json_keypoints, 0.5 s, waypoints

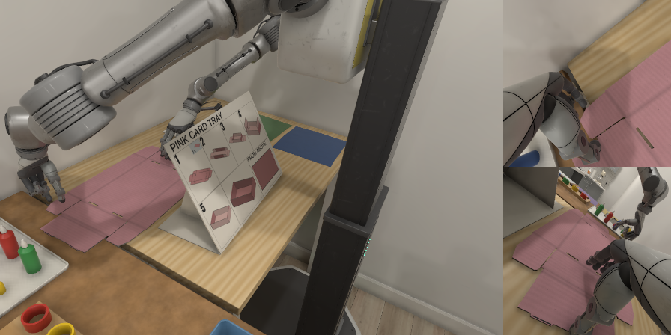R 502 14 25, -1 17 -99, -3 98 17, 104, tips 9 -8 133, 25 112 135, 7 113 135, -11 113 131. L 592 419 33, -42 -1 -91, -91 -1 42, 42, tips 12 -11 130, 16 -91 132, 7 -47 80, -11 -43 71. Base. Camera -196 785 630, 40 -74 -54, -86 -51 7
{"right": {"points": [502.8, -6.6, 143.2, 504.1, -47.2, 14.4, 500.0, 74.7, 35.4], "thumb": [9.0, -8.5, 133.0], "index": [24.9, 112.3, 134.9], "middle": [6.6, 112.5, 135.2], "ring": [-11.4, 113.2, 131.3]}, "left": {"points": [642.7, 420.4, 142.1, 563.6, 419.0, 46.7, 619.9, 419.8, 20.3], "thumb": [12.4, -10.6, 130.4], "index": [16.4, -90.7, 132.1], "middle": [6.7, -47.2, 79.9], "ring": [-11.1, -43.2, 71.5]}, "base": [0.0, 0.0, 0.000]}

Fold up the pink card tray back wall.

{"right": {"points": [503.3, -2.1, 143.0, 504.5, -42.2, 14.1, 500.4, 79.6, 35.6], "thumb": [9.3, -9.6, 133.5], "index": [24.9, 112.2, 134.9], "ring": [-11.4, 113.0, 131.4]}, "left": {"points": [648.1, 421.0, 120.2, 569.1, 419.7, 24.8, 625.1, 420.5, -1.5], "thumb": [12.5, -10.4, 130.4], "index": [16.6, -91.0, 132.1], "middle": [6.6, -47.8, 80.5], "ring": [-11.1, -43.3, 71.5]}, "base": [0.1, 0.1, 0.000]}
